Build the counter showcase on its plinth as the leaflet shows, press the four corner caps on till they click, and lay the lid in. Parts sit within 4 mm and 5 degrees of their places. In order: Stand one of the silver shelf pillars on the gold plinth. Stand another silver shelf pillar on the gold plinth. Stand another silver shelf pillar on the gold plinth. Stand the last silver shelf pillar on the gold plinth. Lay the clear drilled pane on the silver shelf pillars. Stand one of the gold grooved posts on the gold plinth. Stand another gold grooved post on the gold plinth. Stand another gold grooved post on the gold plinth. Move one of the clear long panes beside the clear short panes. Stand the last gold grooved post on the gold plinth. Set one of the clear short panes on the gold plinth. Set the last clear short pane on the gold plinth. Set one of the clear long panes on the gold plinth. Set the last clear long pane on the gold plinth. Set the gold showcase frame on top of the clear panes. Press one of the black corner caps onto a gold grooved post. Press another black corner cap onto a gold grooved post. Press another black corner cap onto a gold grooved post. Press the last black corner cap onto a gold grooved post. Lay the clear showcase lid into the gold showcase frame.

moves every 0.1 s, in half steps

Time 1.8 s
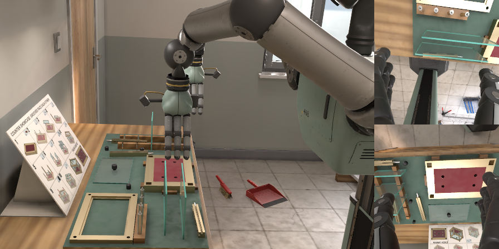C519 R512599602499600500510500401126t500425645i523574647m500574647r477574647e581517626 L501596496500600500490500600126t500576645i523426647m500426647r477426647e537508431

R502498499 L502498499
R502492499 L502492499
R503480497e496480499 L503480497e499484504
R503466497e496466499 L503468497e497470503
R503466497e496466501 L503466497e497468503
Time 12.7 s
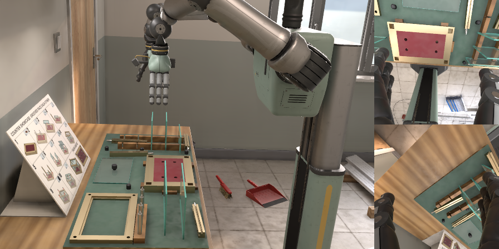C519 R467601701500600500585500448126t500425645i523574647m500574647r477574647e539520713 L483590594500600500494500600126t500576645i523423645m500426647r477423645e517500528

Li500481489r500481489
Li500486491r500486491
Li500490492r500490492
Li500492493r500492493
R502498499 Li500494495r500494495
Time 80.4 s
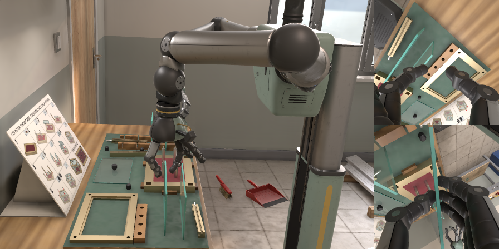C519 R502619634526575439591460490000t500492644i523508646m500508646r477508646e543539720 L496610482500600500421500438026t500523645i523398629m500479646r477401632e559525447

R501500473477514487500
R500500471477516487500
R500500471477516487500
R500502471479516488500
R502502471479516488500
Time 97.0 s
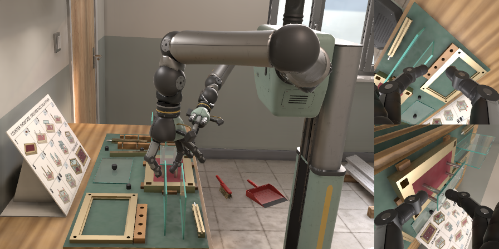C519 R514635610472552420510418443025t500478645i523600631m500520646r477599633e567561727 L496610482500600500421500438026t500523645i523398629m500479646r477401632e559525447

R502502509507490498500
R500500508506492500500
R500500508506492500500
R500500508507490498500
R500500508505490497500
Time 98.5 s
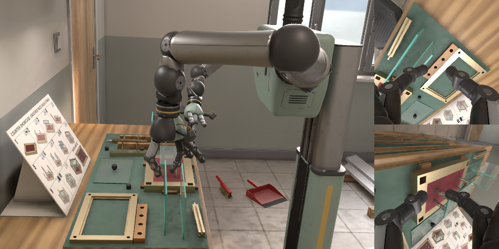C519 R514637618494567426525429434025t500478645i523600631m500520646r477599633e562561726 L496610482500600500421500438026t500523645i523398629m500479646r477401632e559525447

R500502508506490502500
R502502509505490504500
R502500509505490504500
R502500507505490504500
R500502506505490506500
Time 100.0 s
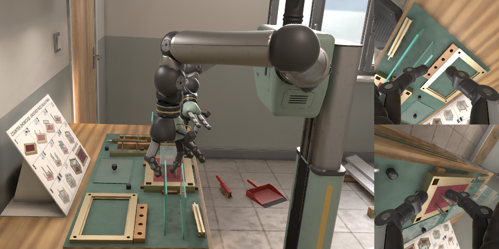C519 R513639624503575433550441437025t500478645i523600631m500520646r477599633e559562725 L496610482500600500421500438026t500523645i523398629m500479646r477401632e559525447

hold
hold
R503500505501496502500
R502500509503492505500
R502500509505490506500
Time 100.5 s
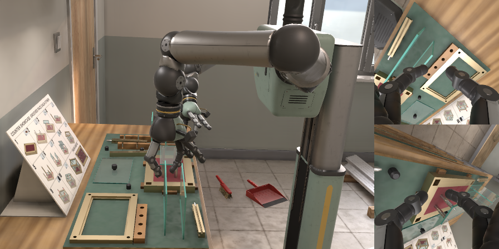C519 R513639625504575434553443438025t500478645i523600631m500520646r477599633e559562725 L496610482500600500421500438026t500523645i523398629m500479646r477401632e559525447

R502502509505490506500
R502502509505492506500
R502500509503492505500
R502500509502490507500
R500502508504490507500
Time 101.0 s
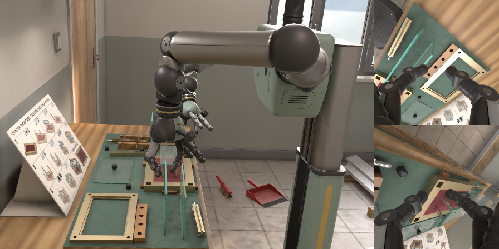C519 R513640627506578437562448441025t500478645i523600631m500520646r477599633e558562725 L496610482500600500421500438026t500523645i523398629m500479646r477401632e559525447

R500502506505492506500e488496497
R500500506503492505500
R502500509503490505500
R504502509505490506500
R502502509505490506500
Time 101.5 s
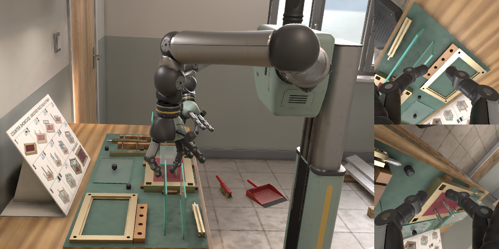C519 R513640630507580441569453445025t500478645i523600631m500520646r477599633e557561725 L496610482500600500421500438026t500523645i523398629m500479646r477401632e559525447

R502500507503492505500
R502500507503492505500
R502502509504490507500
R500502508504490507500
R502500509503492505500
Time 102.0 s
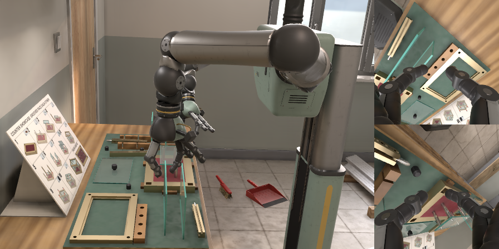C519 R512641632507583444577459450025t500478645i523600631m500520646r477599633e556561724 L496610482500600500421500438026t500523645i523398629m500479646r477401632e559525447

R502500509503492505500
R502502509505490506500
R500502506505490506500
R500500506503492505500
R502500509503490505500
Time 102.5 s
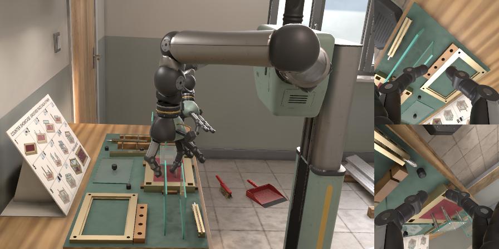C519 R512642634508585447582464456025t500478645i523600631m500520646r477599633e556561724 L496610482500600500421500438026t500523645i523398629m500479646r477401632e559525447

R502502509505490506500
R502502507504492507500
R502500507502492507500
R502500509503490505500
R502502509505490506500
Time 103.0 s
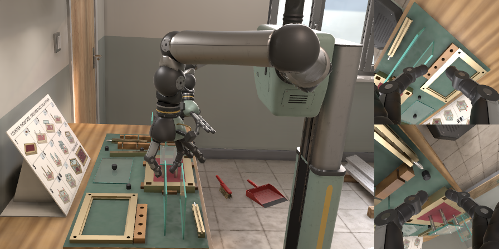C519 R512642636508587451588471462025t500478645i523600631m500520646r477599633e555561724 L496610482500600500421500438026t500523645i523398629m500479646r477401632e559525447

R500502508505490506500
R502500509503490505500
R502500509503492505500
R502502507504492507500
R502502507504490507500
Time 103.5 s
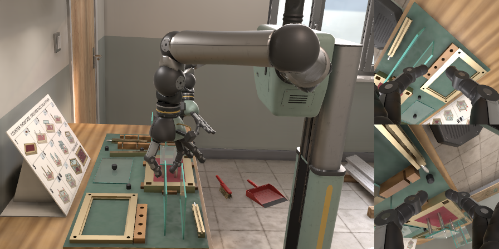C519 R512643639507589455592477469025t500478645i523600631m500520646r477599633e555561724 L496610482500600500421500438026t500523645i523398629m500479646r477401632e559525447

R502500509503490505500
R500500508503492505500
R500502508505492506500
R502502509505490506500
R502500507503490505500
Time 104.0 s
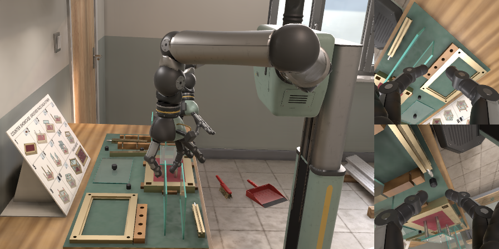C519 R512644641507591458596482477025t500478645i523600631m500520646r477599633e555560724 L496610482500600500421500438026t500523645i523398629m500479646r477401632e559525447

R502500507502492507500
R502500509504492507500
R502502509505490506500
R502502507503490505500
R502502507503490505500
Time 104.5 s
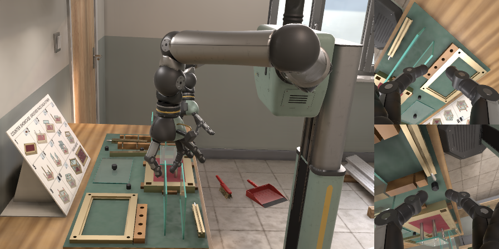C519 R511644643505592461598488485025t500478645i523600631m500520646r477599633e555560724 L496610482500600500421500438026t500523645i523398629m500479646r477401632e559525447

R502500509505490506500
R502500509505492506500
R502500507502492507500
R502502507502490507500
R502502509503490505500
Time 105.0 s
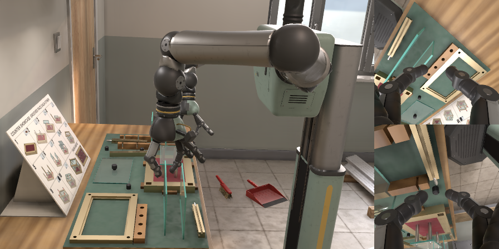C519 R511645645503594465600494494025t500478645i523600631m500520646r477599633e556560725 L496610482500600500421500438026t500523645i523398629m500479646r477401632e559525447

R502502509505492506500
R500500508505492506500
R502500509503490505500
R502500509503490505500
R502502507503494505500
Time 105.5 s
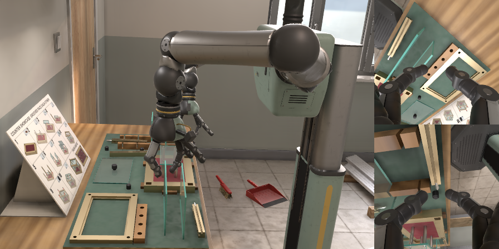C519 R511646648502595468600499503025t500478645i523600631m500520646r477599633e556559725 L496610482500600500421500438026t500523645i523398629m500479646r477401632e559525447

R501502504503494505500
R501500502
hold
R502498501
hold
R502502501
